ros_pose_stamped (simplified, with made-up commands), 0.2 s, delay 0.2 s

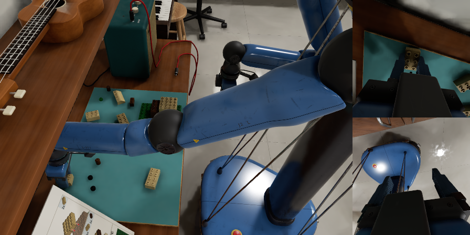R 191 -216 741, 0 0 -100, 0 -100 0, 94. L 705 169 730, 13 2 -99, 13 -99 0, 30. Base. Camera 331 558 1510, 4 -65 -76, -100 -8 1
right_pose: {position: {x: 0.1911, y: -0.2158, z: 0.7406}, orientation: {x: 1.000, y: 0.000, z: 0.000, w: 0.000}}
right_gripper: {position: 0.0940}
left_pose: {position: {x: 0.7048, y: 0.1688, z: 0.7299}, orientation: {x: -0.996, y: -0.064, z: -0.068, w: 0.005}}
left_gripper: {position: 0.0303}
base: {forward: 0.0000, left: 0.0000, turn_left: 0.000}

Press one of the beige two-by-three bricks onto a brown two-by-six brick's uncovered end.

right_pose: {position: {x: 0.1911, y: -0.2159, z: 0.7406}, orientation: {x: 1.000, y: 0.000, z: 0.000, w: 0.000}}
left_pose: {position: {x: 0.6971, y: 0.1578, z: 0.7559}, orientation: {x: -0.996, y: -0.064, z: -0.068, w: 0.005}}
left_gripper: {position: 0.0193}
base: {forward: -0.0001, left: -0.0001, turn_left: 0.000}
